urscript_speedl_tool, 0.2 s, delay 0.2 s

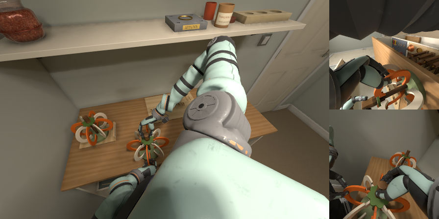R -92 557 306, -5 87 -50, -99 0 11, 18, tips 12 24 104, 18 54 105, 3 55 105. L -76 631 198, -15 68 72, -98 -2 -18, 1, tips 13 -30 104, 18 -44 105, 3 -43 105. Base. Head -57 49. Camera 746, 0 76 65, 100 0 0

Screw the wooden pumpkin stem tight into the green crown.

speedl(in_tool([-0.004, -0.004, -0.002, -0.31, 0.00, 0.60]), a=5) # right
rq_move(243) # right
set_thumb([0.000, 0.000, 0.000]) # right
set_index([0.000, 0.000, 0.000]) # right
set_middle([0.000, 0.000, 0.000]) # right
speedl(in_tool([0.000, 0.000, 0.000, 0.00, 0.00, 0.00]), a=5) # left
rq_move(255) # left
set_thumb([0.000, 0.000, 0.000]) # left
set_index([0.000, 0.000, 0.000]) # left
set_middle([0.000, 0.000, 0.000]) # left
set_base([0.000, 0.000, 0.00])
set_head([0.00, 0.00])
